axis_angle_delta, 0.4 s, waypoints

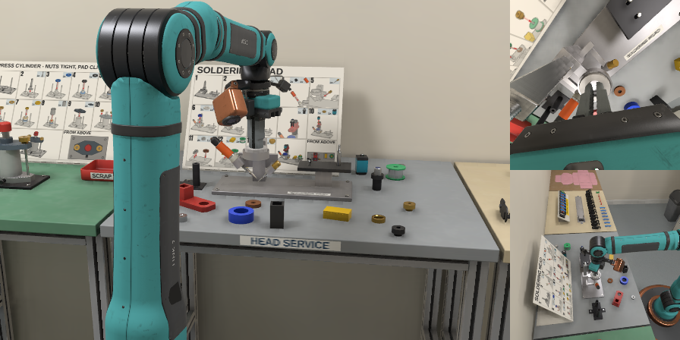R 638 147 115, 0 -1 -100, -15 -99 1, 7. Camera -568 -568 468, 82 49 -28, 51 -86 0

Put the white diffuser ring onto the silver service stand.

position: 0.0 0.0 -1.2; rotation: 0.88 -0.48 -0.01 0.7; gripper: 1.0
